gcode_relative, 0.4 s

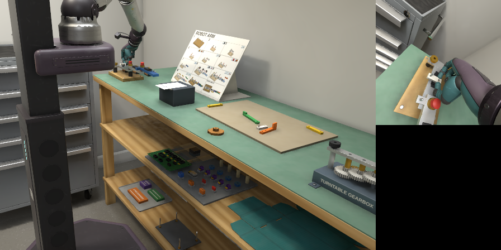R 469 551 917, -4 2 -100, 4 100 2, 3, tips 17 34 107, 18 58 108, 6 45 63, -10 43 56, -22 42 51. Base. Camera -318 -1189 1301, 53 77 -36, 83 -56 4

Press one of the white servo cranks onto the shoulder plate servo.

G91 G1 X0.0 Y0.0 Z0.0 A0.0 B0.0 C0.0 S9.2
M100 (thumb) -0.8 -5.9 0.9
M100 (index) -0.9 7.3 2.1
